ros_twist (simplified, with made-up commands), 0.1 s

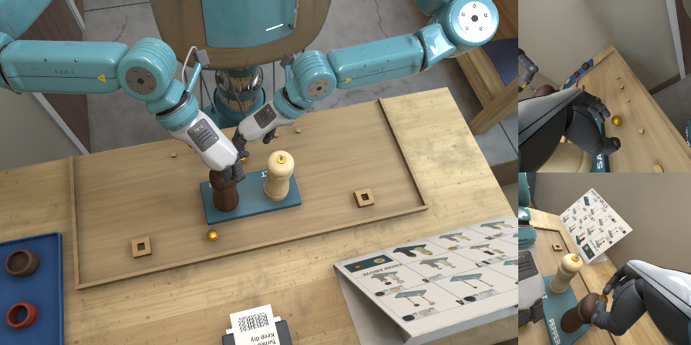R 447 -126 199, -3 8 -100, 88 48 2, 6, tips 18 31 106, 18 60 108, 7 43 68. L 348 -40 71, 0 0 -100, -26 97 0, 40, tips 15 -19 124, 23 -76 126, 6 -74 125. Base. Camera 735 -155 819, -39 13 -91, 24 97 4

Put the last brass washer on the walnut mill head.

right_twist: {linear: {x: 0.005, y: 0.003, z: -0.013}, angular: {x: 0.00, y: 0.00, z: 0.00}}
right_gripper: {position: 0.004}
right_thumb: {thumb_x: 0.000, thumb_y: 0.000, thumb_z: 0.000}
right_index: {index_x: 0.000, index_y: 0.000, index_z: 0.000}
right_middle: {middle_x: 0.000, middle_y: 0.000, middle_z: 0.000}
left_twist: {linear: {x: 0.000, y: 0.000, z: 0.000}, angular: {x: 0.00, y: 0.00, z: 0.00}}
left_gripper: {position: 0.033}
left_thumb: {thumb_x: 0.000, thumb_y: 0.013, thumb_z: 0.000}
left_index: {index_x: 0.000, index_y: -0.012, index_z: 0.000}
left_middle: {middle_x: 0.000, middle_y: -0.011, middle_z: 0.000}
cmd_vel: {linear: {x: 0.000, y: 0.000}, angular: {z: 0.00}}
